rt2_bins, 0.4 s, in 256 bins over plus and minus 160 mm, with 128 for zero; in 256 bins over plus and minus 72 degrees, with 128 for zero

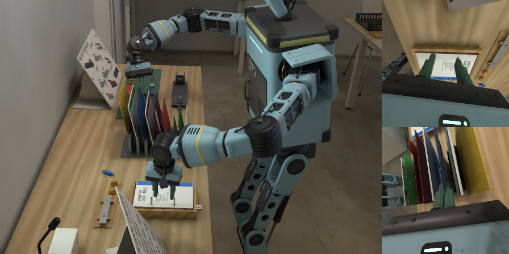R 510 -223 997, -6 66 -75, 97 -15 -21, 1. L 478 360 906, -2 -15 -99, 94 -35 3, 45. Base. Camera 633 1624 1916, -16 -85 -51, -99 16 4

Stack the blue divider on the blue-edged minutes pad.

0 134 140 165 128 128 128 254 128 128 128 128 128 128 151 128 128 128
